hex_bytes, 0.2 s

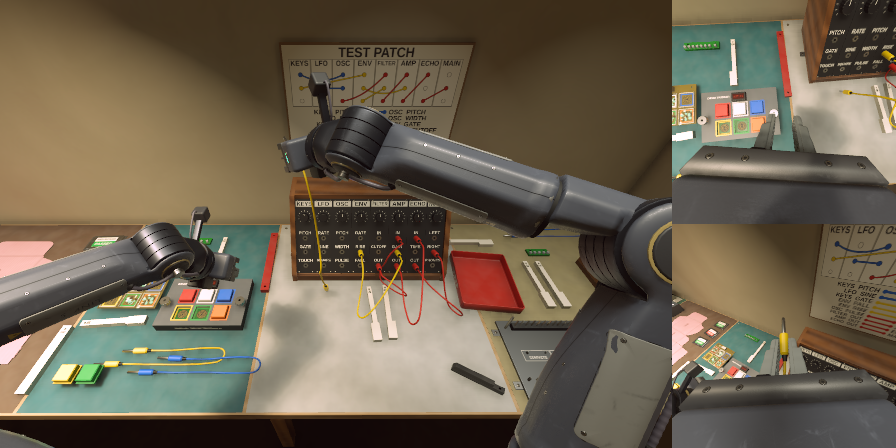R -74 278 512, -46 46 76, 85 -1 53, 12. L -242 528 428, 9 85 52, 98 0 -18, 24. Base. Head 0 42. Camera 746, 0 67 74, 100 0 0

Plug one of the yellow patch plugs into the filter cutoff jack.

8CD8167BB8698577BDFFB800800800800800800C81800800800800800
